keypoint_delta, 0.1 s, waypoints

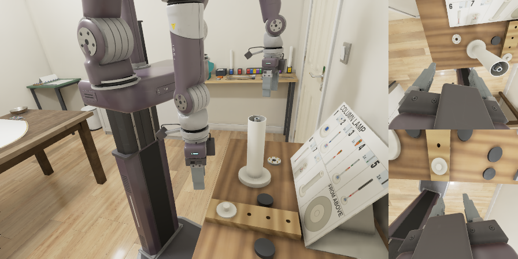R -18 360 448, 0 100 -1, -7 -1 -100, 46. L 272 236 786, -1 100 -1, -56 -1 -83, 82. Base. Camera 547, -4 43 90, 100 9 0

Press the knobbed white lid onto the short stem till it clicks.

R545558520502500501502500501 L529497543497502506497499506 B501499500
